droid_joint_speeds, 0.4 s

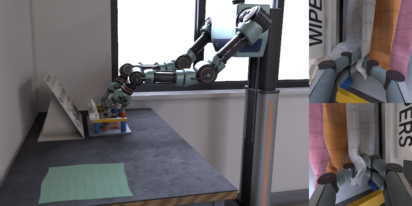R joints 40 -11 50 5 -59 -2, 729 -75 67, 50 26 -83, 85 2 52, 0, tips 0 -7 147, 12 7 148, -12 7 148. L joints 38 -10 55 4 -60 0, 725 95 67, 52 -23 -82, -85 -2 -53, 0, tips 0 7 146, 12 -5 147, -12 -7 147. Torso joints 761. Base. Camera 831 1591 426, -21 -96 -19, -98 21 1

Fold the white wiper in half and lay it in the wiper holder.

[-0.11, 0.00, 0.14, 0.02, -0.13, -0.01, 1.00, 0.000, 0.000, 0.000, 0.000, 0.000, 0.000, 0.000, 0.000, 0.000, -0.12, 0.00, 0.13, 0.02, -0.11, 0.00, 1.00, 0.000, 0.000, 0.000, 0.000, 0.000, 0.000, 0.000, 0.000, 0.000, 0.000, 0.000, 0.000, 0.000]
